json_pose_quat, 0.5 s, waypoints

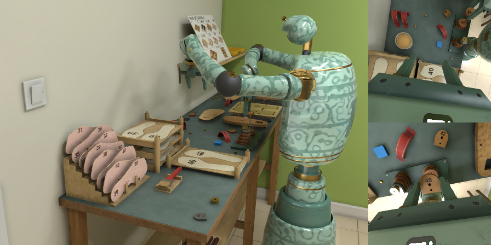R 329 -58 139, 0 1 -100, 1 -100 -1, 47. L 500 212 304, 0 -44 -90, -100 1 0, 65. Base. Camera -78 1748 645, 37 -88 -30, -92 -39 2
{"right": {"position": [0.329, -0.058, 0.139], "rotation": [0.006, -1.000, -0.005, 0.001], "gripper": 0.047}, "left": {"position": [0.500, 0.212, 0.304], "rotation": [0.159, 0.685, -0.693, 0.158], "gripper": 0.065}, "base": [0.000, 0.000, 0.000]}

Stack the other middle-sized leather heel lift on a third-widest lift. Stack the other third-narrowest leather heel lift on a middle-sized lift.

{"right": {"position": [0.307, -0.058, 0.123], "rotation": [0.023, -1.000, -0.007, -0.018], "gripper": 0.037}, "left": {"position": [0.500, 0.212, 0.305], "rotation": [0.162, 0.686, -0.693, 0.154]}}
